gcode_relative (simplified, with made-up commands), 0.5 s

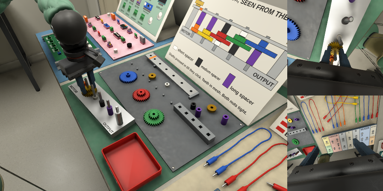R 659 -479 282, 0 0 -100, 0 -100 0, 110. L 501 102 40, 0 0 -100, -97 -23 0, 26. Camera 421 -437 485, 34 63 -70, 86 -51 -4

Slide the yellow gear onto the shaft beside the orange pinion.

T1 G91 G1 X0.3 Y-0.1 Z-0.2
T2 G91 G1 X0.0 Y-0.1 Z-0.4 A0.1 B0.2 C0.0 S40.8
